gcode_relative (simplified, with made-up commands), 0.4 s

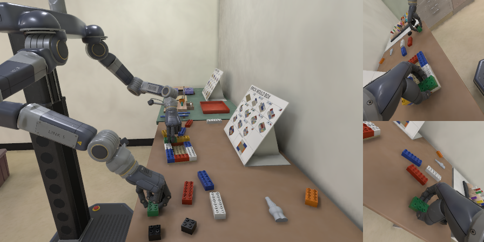R 444 -436 26, 0 0 -100, 100 9 0, 27, tips 15 25 124, 23 66 125, 7 67 125, -10 42 56, -22 42 51. L 465 10 46, -2 -1 -100, -17 99 -1, 29, tips 15 -24 124, 23 -67 125, 6 -67 125, -10 -43 56, -22 -42 51. Base. Camera 553 -962 465, -3 95 -32, 100 2 -3

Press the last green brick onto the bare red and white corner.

T1 G91 G1 X6.1 Y17.4 Z41.1 A0.1 B0.0 C5.5 S11.9
T1 M100 (thumb) -0.4 1.1 -0.6
T1 M100 (ring) 0.2 1.0 -1.1
T2 G91 G1 X-0.8 Y2.0 Z15.5 A0.0 B0.0 C1.0 S52.9
T2 M100 (thumb) -0.1 13.6 0.1
T2 M100 (index) 0.3 -14.0 0.1
T2 M100 (middle) 0.0 -14.4 0.2
T2 M100 (ring) 0.2 0.8 4.0
T2 M100 (little) -0.6 1.1 3.4
